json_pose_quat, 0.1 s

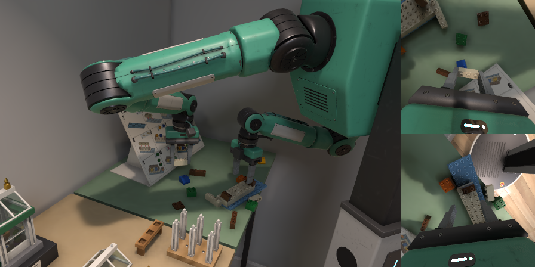R 285 168 69, 0 0 -100, -97 -23 0, 60. L 388 366 103, 0 -1 -100, 20 98 -1, 47. Base. Camera -521 694 608, 85 -37 -38, -37 -93 7
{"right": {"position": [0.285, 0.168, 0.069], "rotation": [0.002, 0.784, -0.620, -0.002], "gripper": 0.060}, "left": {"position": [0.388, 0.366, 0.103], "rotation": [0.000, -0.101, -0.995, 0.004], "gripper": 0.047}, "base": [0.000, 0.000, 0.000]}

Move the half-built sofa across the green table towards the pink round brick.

{"right": {"position": [0.270, 0.185, 0.063], "rotation": [0.006, 0.840, -0.543, 0.001]}, "left": {"position": [0.389, 0.367, 0.102], "rotation": [-0.003, -0.097, -0.995, 0.003], "gripper": 0.034}}
